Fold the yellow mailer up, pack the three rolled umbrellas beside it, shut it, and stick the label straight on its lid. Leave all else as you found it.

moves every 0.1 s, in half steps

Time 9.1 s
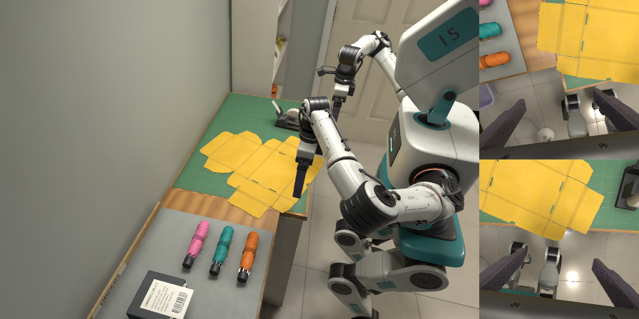C541 R592659496500600500534500594128e637603555 L550664420500600500534500594128e563608347

hold
R500496500 L500496500
R500486500e500486500 L500486500e500486500
R500474500e500472500 L500474500e500472500
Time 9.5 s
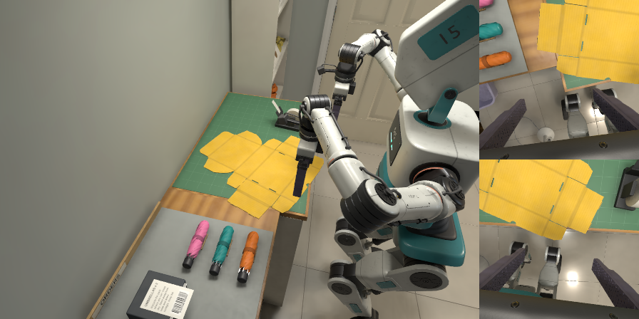C541 R592656496500600500534500594128e637602555 L550662420500600500534500594128e563607347

R500462500e500462500 L500462500e500462500
R500454500e500458500 L500454500e501458502
R500450500e499456498 L500450500e501456502
R500456500e500458500 L500456500e500458500
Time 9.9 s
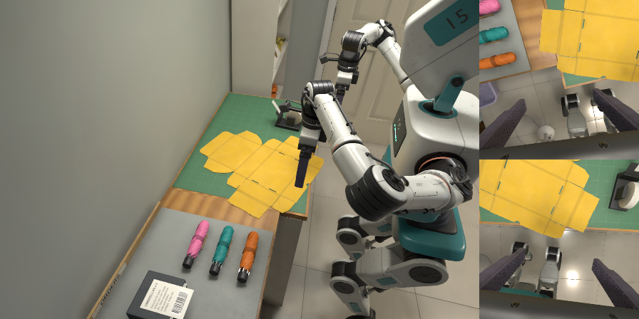C541 R592646496500600500534500594128e637592555 L550651420500600500534500594128e563598347

R500458500e500458500 L500458500e500458500
R500460500e500460500 L500460500e500460500
R500460500e500460500 L500460500e500460500
R500460500e500460500 L500462500e500460500
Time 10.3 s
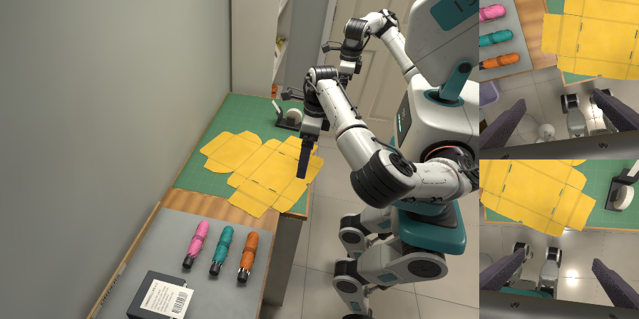C541 R592637496500600500534500594128e637583555 L550642420500600500534500594128e563588347

R500462500e500460500 L500462500e500460500
R500462500e500460500 L500462500e500462500
R500462500e500462500 L500462500e500462500
R500462500e500462500 L500462500e500462500
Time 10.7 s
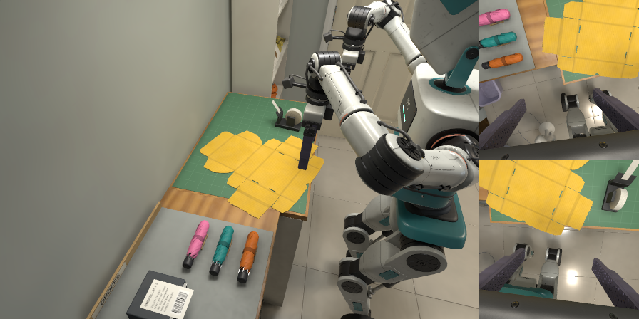C541 R592628496500600500534500594128e637574555 L550633420500600500534500594128e563579347

R500462500e500462500 L500462500e500462500
R500468500e498464501 L500468500e499464498
R500480500e499472503 L500480500e499472498
hold
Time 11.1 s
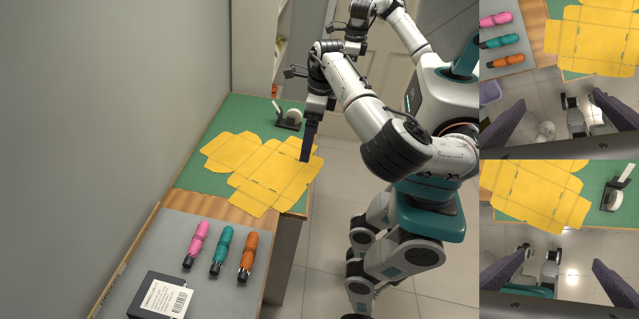C541 R592622496500600500534500594128e637567555 L550628420500600500534500594128e563572347

hold
hold
hold
hold
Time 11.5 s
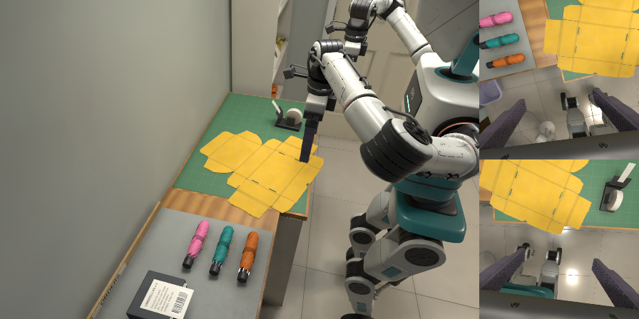C541 R592623496500600500534500594128e637566555 L550628420500600500534500594128e563572347

B501500498
B506500487
B513500471
L497500504 B518499460
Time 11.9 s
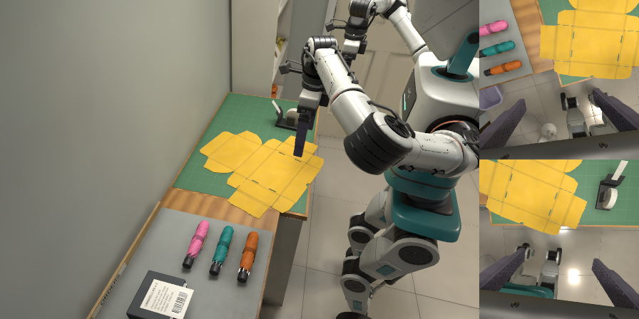C541 R592622499500600500538500593128e640566557 L547628425500600500538500593128e557572352

B517499460
R501500502 L501500502 B512500472
hold
R502498495 L502498495
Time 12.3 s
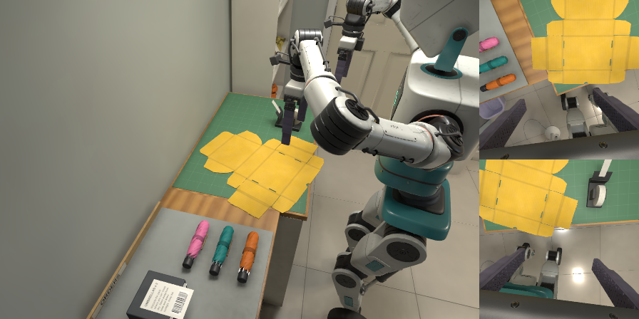C541 R593623508500600500545500589128e646567560 L541628437500600500545500589128e545572363

hold
hold
hold
hold
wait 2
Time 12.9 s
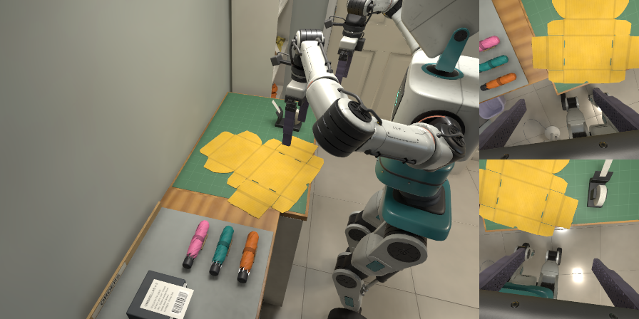C541 R593623507500600500545500589128e645566560 L542628437500600500545500589128e546572363

R502502495497502499500
R505504487494504496500
R506508477487508493500
R509510464482512491500
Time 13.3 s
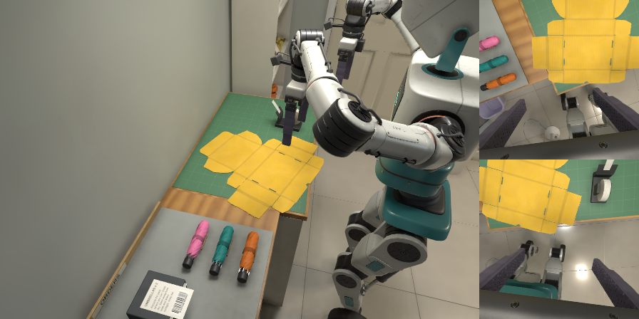C541 R594624504503600495548503587128e645567560 L542628437500600500545500589128e546572363

R514510455476516487500e497508504
R517508445471520483500e497510504
R516504434468524480500e494516505
R516498425462530474500e492520506
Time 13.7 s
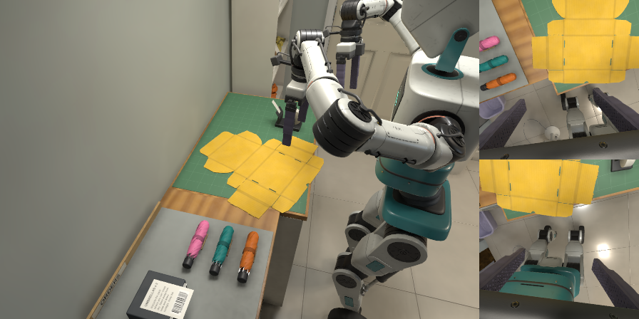C541 R597625492512595473562514577128e644570561 L542628437500600500545500589128e546572363

R515488419460536469500e493522508
R511476414457540463500e493524508
R502466414454544456500e493526508
R492454417453550450500e494530510
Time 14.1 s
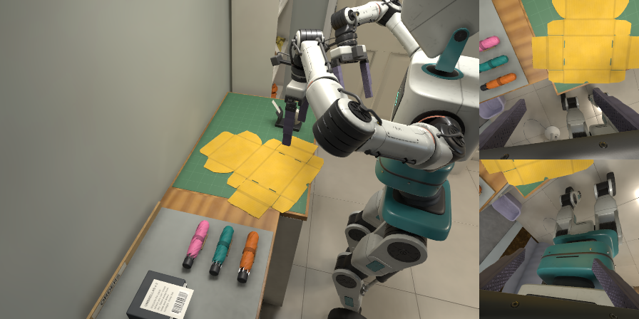C541 R599620473523575439586513549128e641575562 L542628437500600500545500589128e546572363

R477442422451554442500e494532510
R459432431449556434500e494536510
R439428445450558427500e493538508
R418430465450558418500e496538509
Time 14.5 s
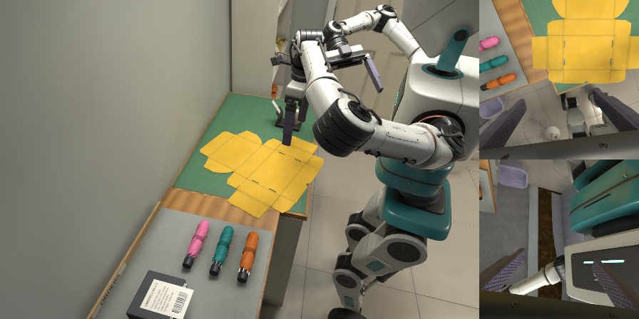C541 R593608459520540411597482514128e640582564 L542628437500600500545500589128e546572363

R397438486449558411500e497536508
R379454509449558402500
R363478530448558396500
R356508552447556393500e502546508
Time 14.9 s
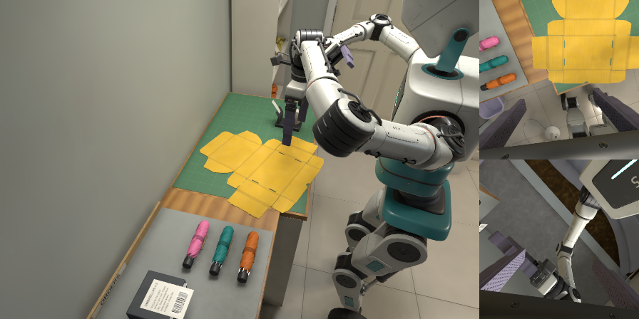C541 R564596459483495402553415495128e638591565 L542628437500600500545500589128e546572363

R357542571445552389500e500540504
R364580586443552385500e502538504
R378616592442550384500
R400648592442548384500
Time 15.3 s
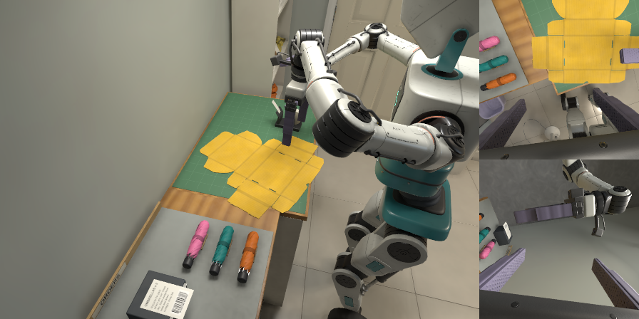C541 R534613477439491421473409532128e638599566 L542628437500600500545500589128e546572363

R425666582449548389500
R451650549467540407500
R468600507495526436500
R476546478518512464500e464508482
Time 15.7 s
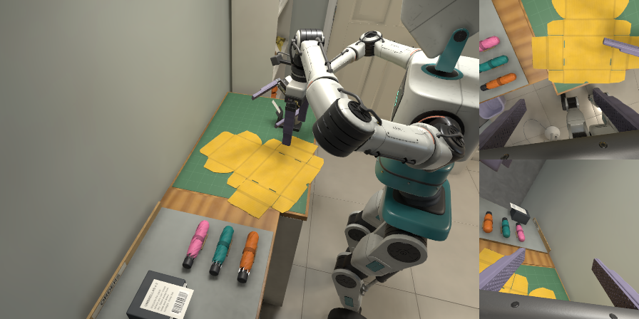C541 R522644487422523441438455564128e635606565 L542627437500600500545500589128e546572363

R482516469528502479500e463508480
R487512473526500480500e462508478
R494522483522502476500e468512480
R503536492514504471500e470518479
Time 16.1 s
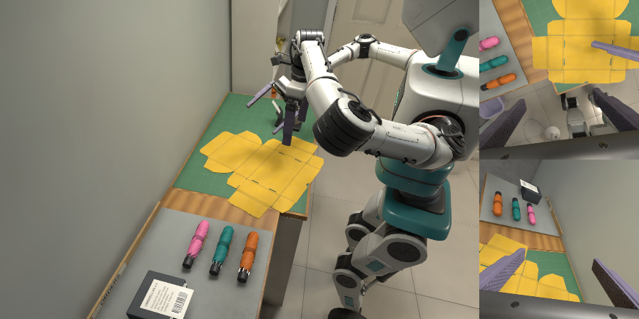C541 R519647482427544448432454557128e628608560 L542628437500600500545500589128e546571363

R510544497510506466500e476516483
R520548499505506464500e478520482
R526546498502504463500e484520486
R531542496501502466500e483522484
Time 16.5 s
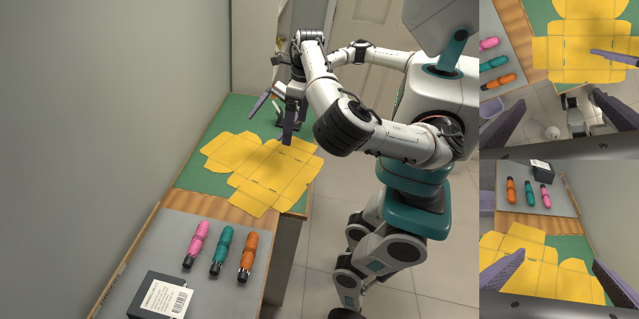C541 R523658481442566453423473558128e623612557 L542627437500600500545500589128e546571363

R533534495502502468500e487518487
R532528493501502470500e487514487
R530522494499500476500e490512489
R528518493499498480500e494512492
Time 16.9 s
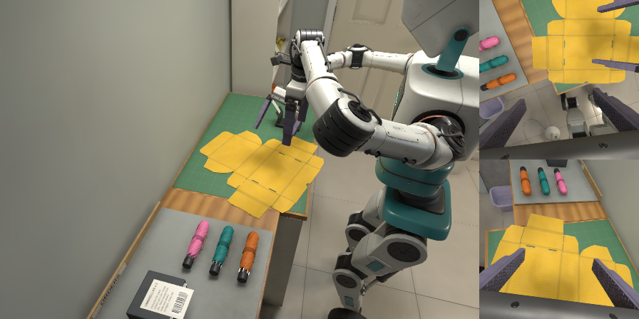C541 R530664479458578454419491558128e620616554 L542627437500600500545500589128e546571363

R524514495500498482500e494512492
R520510495500500487500e495508494
R513506496500500491500e496504496
R508502498
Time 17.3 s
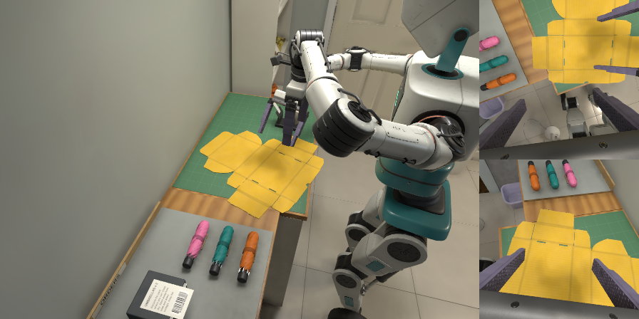C541 R535667478466582453418499558128e619618552 L542628437500600500545500589128e546572363

hold
R500500500
R500500500
hold
R500502500500500500460 L503506501500504500460
R500514500500500500460 L514528506500524500460
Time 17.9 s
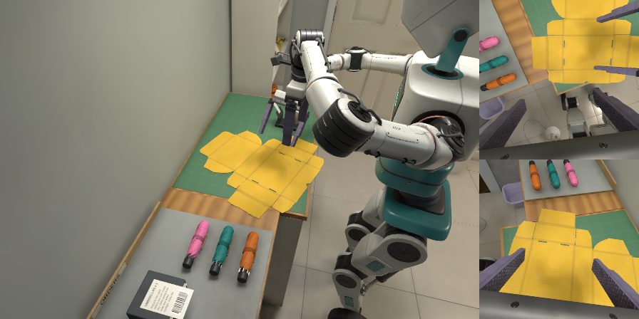C541 R535667478467582453418500558128e619618553 L542628437500600500546500589128e546572363

R500528500499500498460 L526554512500544500460
R500534500499500498460 L531566513500554500500
R500536500500500500460 L534570514500558500460
R500538500500498500460 L534570514500558500460e486526516
